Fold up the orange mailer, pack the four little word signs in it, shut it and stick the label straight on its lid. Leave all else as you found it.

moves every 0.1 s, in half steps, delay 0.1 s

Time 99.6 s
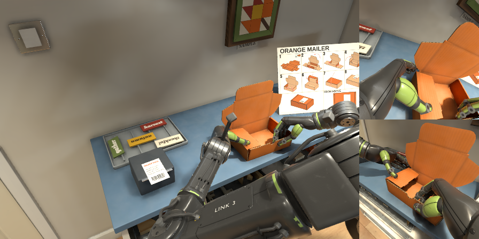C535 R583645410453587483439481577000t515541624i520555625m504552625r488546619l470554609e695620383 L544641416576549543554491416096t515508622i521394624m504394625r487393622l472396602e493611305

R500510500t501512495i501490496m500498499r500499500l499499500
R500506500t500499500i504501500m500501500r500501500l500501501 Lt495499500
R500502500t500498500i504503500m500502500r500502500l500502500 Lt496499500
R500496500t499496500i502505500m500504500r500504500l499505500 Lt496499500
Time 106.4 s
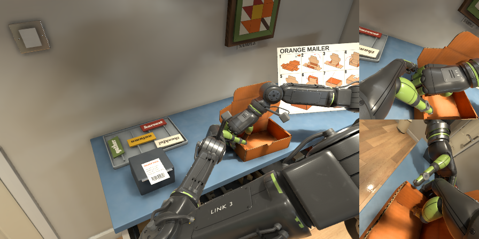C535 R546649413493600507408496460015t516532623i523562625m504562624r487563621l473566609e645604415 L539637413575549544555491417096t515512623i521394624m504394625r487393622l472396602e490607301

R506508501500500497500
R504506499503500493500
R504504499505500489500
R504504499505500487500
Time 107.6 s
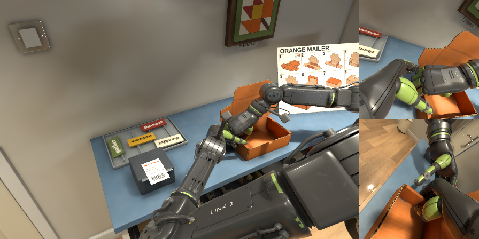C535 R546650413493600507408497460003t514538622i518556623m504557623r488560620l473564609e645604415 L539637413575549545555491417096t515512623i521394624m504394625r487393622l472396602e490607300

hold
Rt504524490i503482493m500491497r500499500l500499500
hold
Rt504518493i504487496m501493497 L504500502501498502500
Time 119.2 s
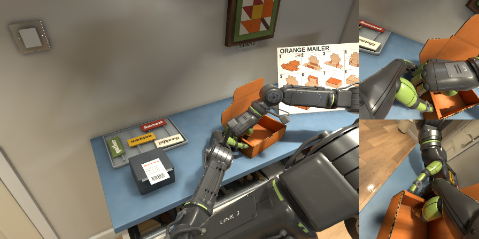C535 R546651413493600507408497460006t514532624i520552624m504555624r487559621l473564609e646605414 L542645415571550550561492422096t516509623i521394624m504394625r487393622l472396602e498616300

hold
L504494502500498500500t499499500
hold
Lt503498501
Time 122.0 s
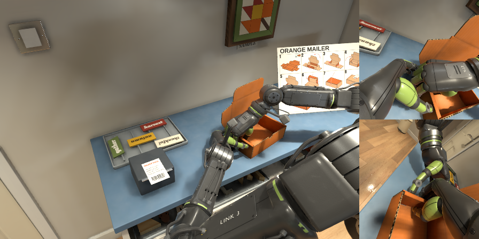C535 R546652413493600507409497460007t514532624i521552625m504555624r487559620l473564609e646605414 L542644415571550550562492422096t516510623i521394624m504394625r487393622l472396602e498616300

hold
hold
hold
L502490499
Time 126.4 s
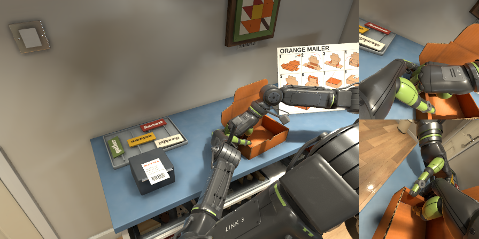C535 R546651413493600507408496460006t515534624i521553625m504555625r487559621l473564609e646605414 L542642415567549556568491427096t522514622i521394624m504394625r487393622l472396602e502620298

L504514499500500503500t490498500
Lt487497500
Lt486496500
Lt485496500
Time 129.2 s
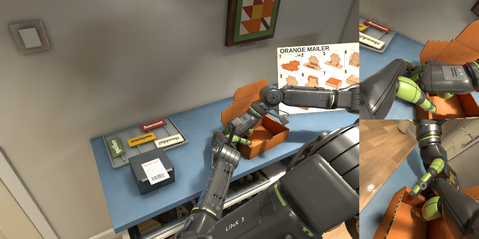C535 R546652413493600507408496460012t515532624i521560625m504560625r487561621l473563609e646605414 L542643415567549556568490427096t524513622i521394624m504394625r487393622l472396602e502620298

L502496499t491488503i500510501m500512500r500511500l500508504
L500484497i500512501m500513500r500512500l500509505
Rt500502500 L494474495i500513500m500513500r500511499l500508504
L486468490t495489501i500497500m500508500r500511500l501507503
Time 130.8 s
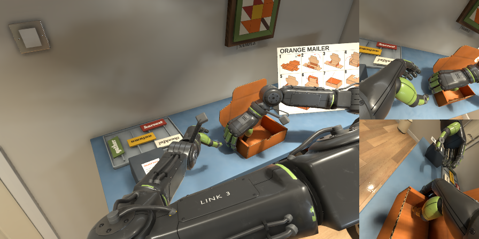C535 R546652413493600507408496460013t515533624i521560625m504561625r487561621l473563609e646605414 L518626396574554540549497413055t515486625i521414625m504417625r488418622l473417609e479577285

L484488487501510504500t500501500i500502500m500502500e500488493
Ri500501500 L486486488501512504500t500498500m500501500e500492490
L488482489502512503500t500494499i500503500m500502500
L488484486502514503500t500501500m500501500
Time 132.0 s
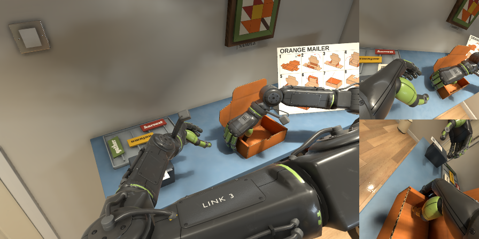C535 R546652413493600507408496460013t515533624i521561625m504561625r487561621l473563609e646605414 L512621391577557530536500407052t515487625i521419625m504419625r488418622l472417609e479575282

L504496499
hold
hold
hold
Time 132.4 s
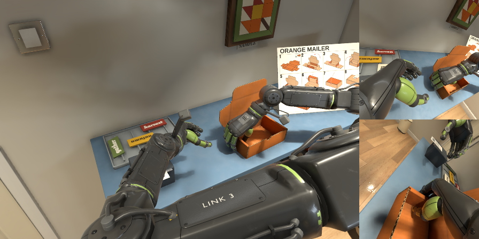C535 R546652413493600507408496460013t515533624i521561625m504561625r487561621l473563609e646605414 L512621391577557530536500407052t515487625i521419625m504419625r488418622l472417609e479575282

R502494499t500504500i500495500m500496500r500495500l499496501
R503492500
Rt500502500i500494500m500496500r500497500l500495500
R502496499t500499500i500494500m500495500r500501500l500494500
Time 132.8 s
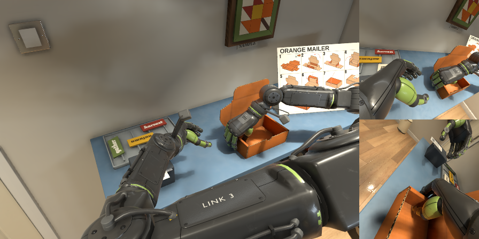C535 R546651413493600507408496460008t515534625i521557626m504558625r487558622l472559610e646605414 L512621391577557530536500407052t515487625i521419625m504419625r488418622l472417609e479575282

R494498492500502500500t500501499i500498499m499500500r500499500l500494500
R487498485t501514496i500495497m500499499r500498499
R475498478500504500500t502526491i499492496m500497498r501497499
R468498471500504500500t503530487i499486494m501494497r501496499l501498499
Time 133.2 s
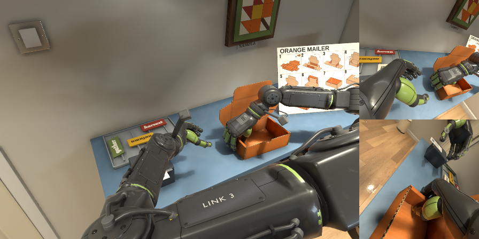C535 R543651410494600506408497462005t516536624i521556625m504556625r487556621l472554610e643605414 L512621391577557530536500407052t515487625i521419625m504419625r488418622l472417609e479575282

R461498466500506500500t502527488i499483493
R463498468501506502500i499481493m500493497l501498499
R472498474501504502500i499481492m500493497e471496494
R483498483500502500500r500498499e480494497
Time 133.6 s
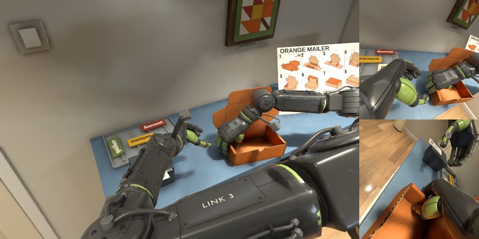C535 R535651404494600507406496465003t516537624i521556626m504555625r488554621l472553609e636606412 L512621391577557530536500407052t515487625i521419625m504419625r488418622l472417609e479575282

R493496493
hold
hold
hold
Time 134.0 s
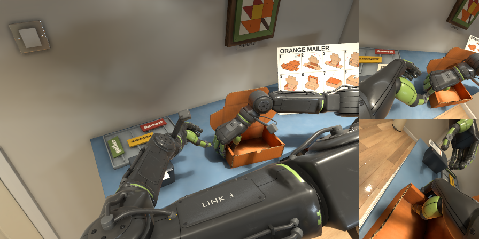C535 R534651403494600507406497465003t517537624i524555626m504555624r488554621l473553609e634605411 L512621391577557530536500407052t515487625i521419625m504419625r488418622l472417609e479575282

R502498499500498500500
R502498499500494500500
R502498499501488502500t499527488i496483492m500495497
R502496499501484502500
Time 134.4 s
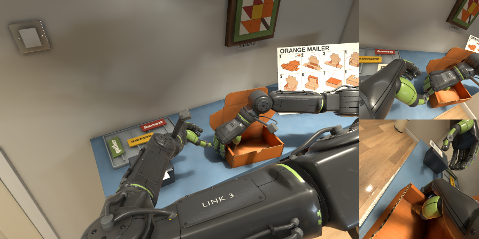C535 R534651403493600507408496461003t517537624i522556626m504555624r488554621l473553609e634605411 L512621391577557530536500407052t515487625i521419625m504419625r488418622l472417609e479575282

R502496499500482500500
R500496497500482500500
R500498497500486500500
R502498499500492500500
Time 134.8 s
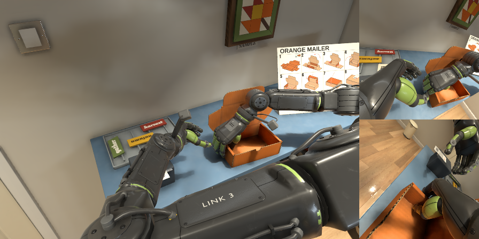C535 R533651402492600506413496450003t516537624i518556626m504555624r488554621l473552609e632604412 L512621391577557530536500407052t515487625i521419625m504419625r488418622l472417609e479575282

R504500499500496500500
R504502499
hold
hold
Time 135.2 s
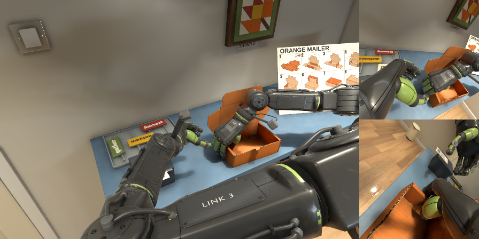C535 R534652402492600506414497449003t515537624i518556626m504555624r488554621l473552609e632604411 L512621391577557530536500407052t515487625i521419625m504419625r488418622l472417609e479575282

R502498499
hold
hold
Lt500503500i500496500m500498500r500501500
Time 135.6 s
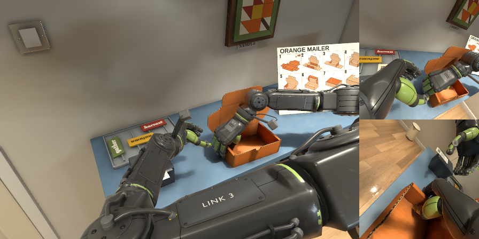C535 R533652402493600506414497449003t515537624i518556626m504555624r488554621l473552609e632604411 L512621391577557530536500407052t515487625i521419625m504419625r488418622l472417609e479575282

Rt500525489i501481492l499500500 Lt500511501i501492501m500492501r500515495l501507500
Lt500515501i502482500m501483501r501535478l504528493
Lt500519499i502482499m502480500r502536458l507543472
Lt500514498m502483499r503521456l504532457
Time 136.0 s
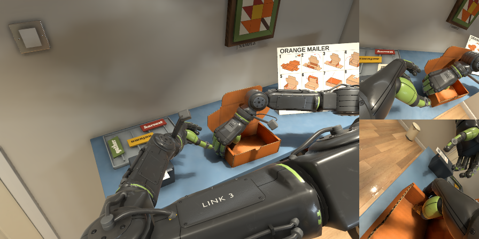C535 R533652402493600506414497449003t514537624i516556625m504555624r488554621l472552609e632604411 L512621391577557530536500407079t515500626i522405626m505407626r488447607l475438606e479575282

Lt500509498r501507472l502513464
Li501497500r500501490l500501480
Li501497499r500500494
Rt501519492i503484493m501496498r500499500l501500500 L497498502498500504500t500494501i500506501m500506500r500500496l501500496
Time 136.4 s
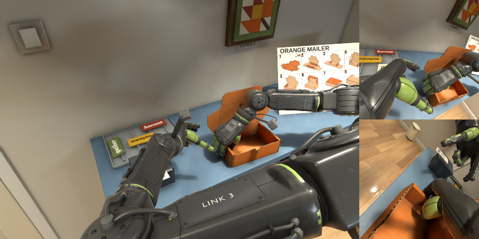C535 R533652402493600506414497449003t514537624i516556625m504555624r488554621l472552609e632604411 L512621391577557530536500407096t515512623i524395625m506394625r490460569l478462562e479575282

R502494499t500507498i501495499m500499500r500499500l501500500 L466504521493500517500t500489501i500512501m500512500
R502488499t500499500i499501500m500501500r500501500l500501500 L433508544487498531500t500485501m500512500
R503486500t500497500i499503500m500503500r500504500l499503500 L415510557483496539500t500488500i500505498m500512500
R503484500t500496500i499505500m500505500r500506500l499505500 L413510557483496541500t500489500i500507499m500512500
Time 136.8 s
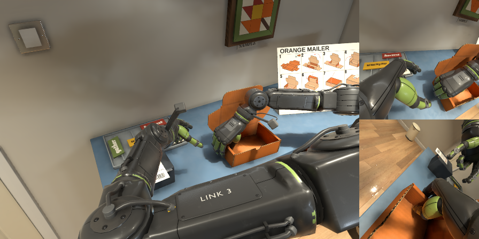C535 R533650402492600506414497448007t514535624i516558626m504556625r488554621l473553609e632604412 L501623398567570526537500407076t515498625i524408626m506406625r490460566l479461560e478575287

R502468499t501485500i500516500m500511500r500514500l500516501 L414510555483496541500t500494500i500510500m500511500
R503450498t501487500i502512500l499516501 L416512554483496541500t500495500i500505500m500505500
R507432500i502509500m500510501r500511501l500514500 L417512556483496541500t500496500i500504500m500503500
R517426503497504500500i503503500r500506501l501508499 L415512557484496540500t500498500i500501500
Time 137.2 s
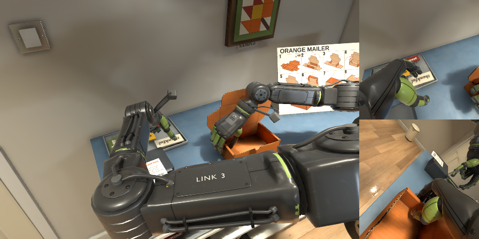C535 R534641403492600506414497449033t515522624i517571626m503569625r488569621l471570610e632600414 L479628411539591516540499408057t515489624i523416626m506418625r490460566l479461560e478578306

R541438513490520500500i503501499 L415512557483496541500t500494500i500503500m500504500r500499498l500499498
R567458522480540499500i503500500 L417514556483496541500t500499500i500501500m500501500r500500499l500499500
R581470524476550500500 L418512558483498541500t500494499i500503499m500503499r500500499l500500499
R582470523476550500500 L423514554484498540500t500502500i500501500m500499500r500500501l500500501
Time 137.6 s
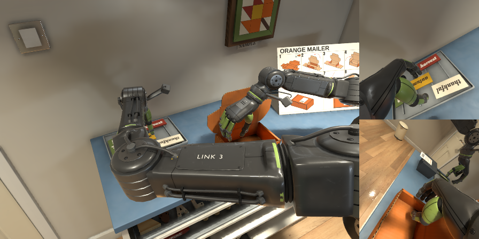C535 R546631406492600496404491472037t515521624i521573626m503572626r488572622l473575609e646599418 L459631423512599504543499410050t515485624i523419625m506420625r490460565l479461559e481578325

R582470523476550500500e591498504 L451508532491498526500
R581470524474550498500 L484502509
R579470522474550498500 L499498498501500504500
R577474522474550501500 L503498498
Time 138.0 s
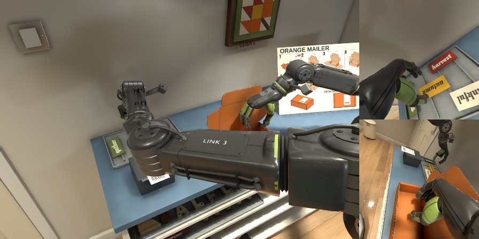C535 R563624411488597481401490511037t515520624i521572626m503572626r488572622l473575609e666599417 L452633427500600500544500410053t515487624i523419626m506419625r490460566l478461560e484578333

R574484529470546509500
R569494532467542516500
R565500533467542519500
R565500533468542520500
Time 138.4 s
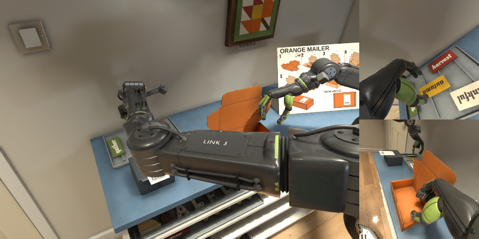C535 R577622418470589466412487546037t515520624i521572626m503572626r488572622l473575609e687600410 L452633427500600500544500410053t515487624i523419626m506419625r490460566l478461560e484578333

R565500530468542520500
R565500530468542517500
R564500528468542517500
R562500529468542520500
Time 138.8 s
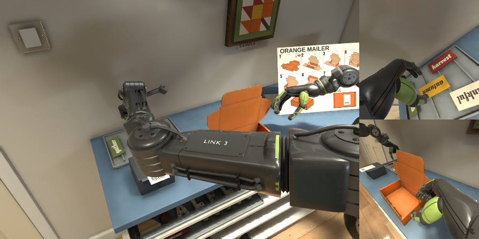C535 R590622424446574460433490573037t515521624i521572626m503572626r488572622l473575609e705596399 L452633427500600500544500410053t515487624i523419626m506419625r490460566l478461560e484578333

R562502529468542520500
R560500526469538519500
R538500515481524511500
hold
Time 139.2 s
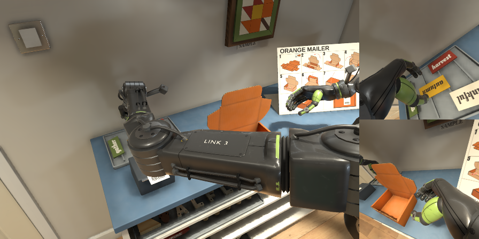C535 R601622430427557463455500589037t515521624i521572626m503572626r488572622l473575609e715588391 L452633427500600500544500410053t515487624i523419626m506419625r490460566l478461560e484578333

hold
R499498498
hold
hold
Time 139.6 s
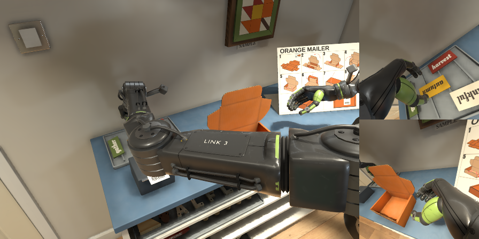C535 R601622430427557463455500589037t515521624i521572626m503572626r488572622l473575609e715588391 L452633428500600500544500410053t515487624i523419626m506419625r490460566l478461560e484578333

L500496497
R500498497
hold
R500498497
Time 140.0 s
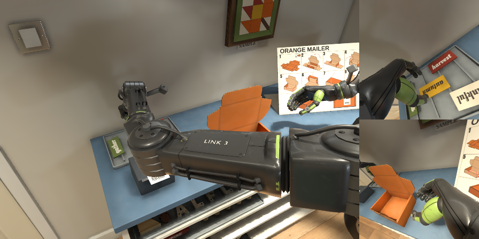C535 R601622430427558463455500589037t515521624i521572626m503572626r488572622l473575609e715588391 L452633427500600500544500410053t515487624i523419626m506419625r490460566l478461560e484578333

L500496497
R500498497
L502512496
L505540494e503512500
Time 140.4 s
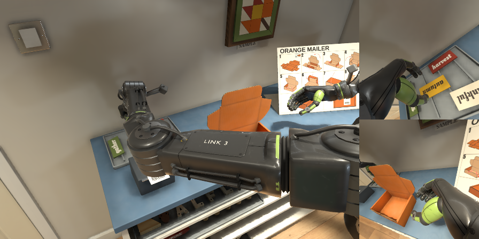C535 R601622430427558463455500589037t515521624i521572626m503572626r488572622l473575609e715588391 L452634427500600500544500410053t515487624i523419626m506419625r490460566l478461560e484578332

L508560494500502500500e507522500
L507566495e511528505
L505556497e510524508
L502534496
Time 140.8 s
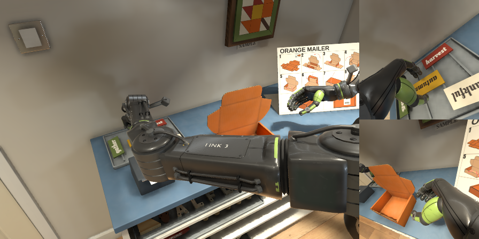C535 R601622430427558463455500589037t515521624i521572626m503572626r488572622l473575609e715588391 L453647426500600500543500410053t515487624i523419626m506419625r490460566l478461560e486583333

L500520497
L502516496
L502512496
hold
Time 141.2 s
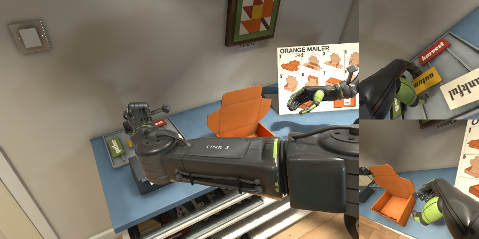C535 R601622430427558463455500589037t515521624i521572626m503572626r488572622l473575609e715588391 L454651426500600500543500410053t515487624i523419626m506419625r490460566l478461560e486585334

hold
hold
Lt500488500i500512500m500512500
hold
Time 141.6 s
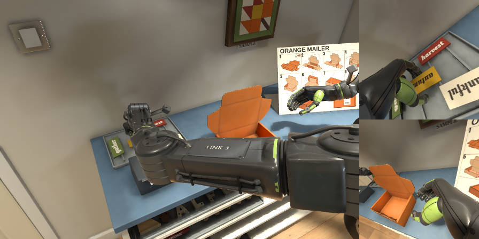C535 R601622430427558463455500589037t515521624i521572626m503572626r488572622l473575609e715588391 L454651426500600500543500410047t515485625i523422626m506422626r490460566l478461560e486585334

Lt500489500i500507500m500511500
Lt501495499i500500499m500500499r500500499l500500499
Lt501487497i499503498m500502497r500500497l500500497
Lt501482496i499506498m500505497l501500497
